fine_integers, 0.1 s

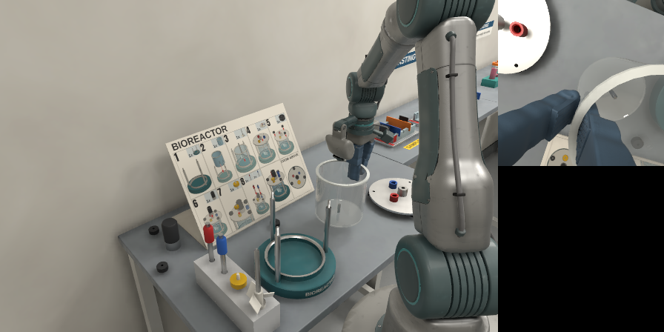R 404 -305 145, 0 0 -100, -1 100 0, 4. Base. Camera -100 491 698, 67 -56 -49, -66 -75 -4
40363,-30501,14506,-136,31407,3,385,0,0,0

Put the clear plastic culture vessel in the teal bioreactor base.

40467,-29316,17459,-274,31417,21,0,16,21,0
